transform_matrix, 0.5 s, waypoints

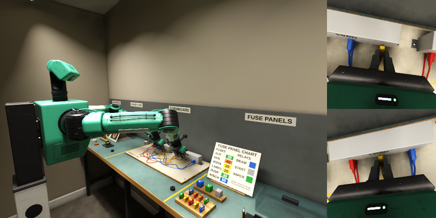R 751 -269 42, 53 1 -85, 0 -100 -1, 12. L 748 -49 41, 54 0 -84, 0 -100 0, 12. Base. Camera -133 -1051 563, 66 74 -13, 74 -67 -3
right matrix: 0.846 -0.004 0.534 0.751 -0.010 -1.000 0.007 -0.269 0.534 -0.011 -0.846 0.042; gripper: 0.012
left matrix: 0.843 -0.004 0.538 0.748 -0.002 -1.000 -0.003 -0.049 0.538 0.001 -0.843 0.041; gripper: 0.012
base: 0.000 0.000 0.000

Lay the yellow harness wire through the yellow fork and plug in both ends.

right matrix: 0.839 -0.004 0.544 0.767 -0.008 -1.000 0.005 -0.270 0.544 -0.008 -0.839 0.042; gripper: 0.000
left matrix: 0.837 -0.005 0.548 0.766 -0.003 -1.000 -0.004 -0.049 0.548 0.002 -0.837 0.041; gripper: 0.000
